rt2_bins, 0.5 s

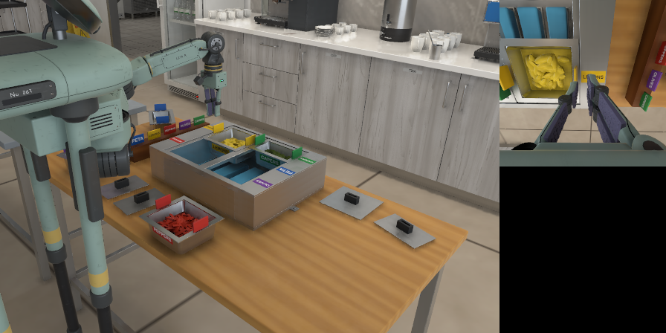R 780 194 197, 0 -2 -100, 0 100 -2, 15. Base. Camera -292 -964 750, 66 60 -44, 68 -73 2

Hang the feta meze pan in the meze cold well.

0 128 128 128 128 128 128 223 122 189 128
